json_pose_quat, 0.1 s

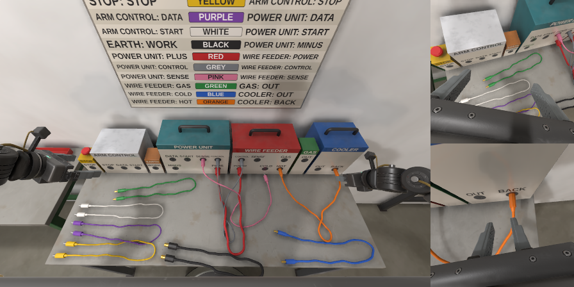R 506 -543 108, 49 5 -87, 12 -99 1, 30. L 439 415 315, 50 -28 -82, -48 -88 0, 110. Base. Head 0 51. Camera 125 0 820, 62 0 -78, 0 -100 0
{"right": {"position": [0.506, -0.543, 0.108], "rotation": [0.012, -0.965, -0.061, -0.257], "gripper": 0.030}, "left": {"position": [0.439, 0.415, 0.315], "rotation": [0.075, 0.924, -0.237, 0.290], "gripper": 0.110}, "base": [0.000, 0.000, 0.000], "head": [-0.001, 0.897]}

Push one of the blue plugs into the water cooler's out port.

{"right": {"position": [0.470, -0.515, 0.115], "rotation": [0.038, -0.956, -0.142, -0.255], "gripper": 0.026}, "left": {"position": [0.440, 0.415, 0.315]}, "head": [-0.001, 0.896]}
